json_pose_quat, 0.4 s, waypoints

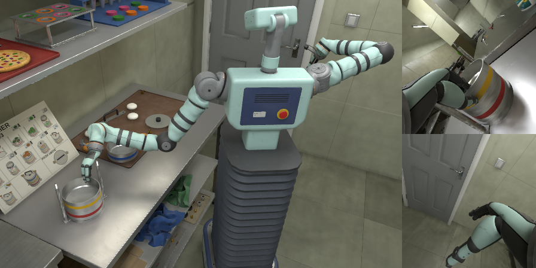R 457 -384 1169, 22 27 -94, 77 -63 0, 81, tips 13 -10 103, 18 89 104, 3 90 105. L -156 732 951, -36 5 -93, 92 -17 -36, 1, tips 13 -34 104, 18 -48 106, 3 -48 106. Base. Camera -1177 403 1884, 81 -10 -57, -9 -99 4
{"right": {"position": [0.457, -0.384, 1.169], "rotation": [0.075, -0.890, -0.421, -0.157], "gripper": 0.081, "thumb": [0.013, -0.010, 0.103], "index": [0.018, 0.089, 0.104], "middle": [0.003, 0.090, 0.105]}, "left": {"position": [-0.156, 0.732, 0.951], "rotation": [0.136, -0.754, -0.631, 0.125], "gripper": 0.001, "thumb": [0.013, -0.034, 0.104], "index": [0.018, -0.048, 0.106], "middle": [0.003, -0.048, 0.106]}, "base": [0.000, 0.000, 0.000]}

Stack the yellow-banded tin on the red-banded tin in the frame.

{"right": {"position": [0.458, -0.383, 1.168], "rotation": [0.073, -0.888, -0.426, -0.154]}, "left": {"position": [-0.156, 0.732, 0.950], "rotation": [0.140, -0.753, -0.631, 0.121], "gripper": 0.016, "thumb": [0.013, -0.025, 0.104], "index": [0.018, -0.056, 0.105], "middle": [0.003, -0.056, 0.105]}}
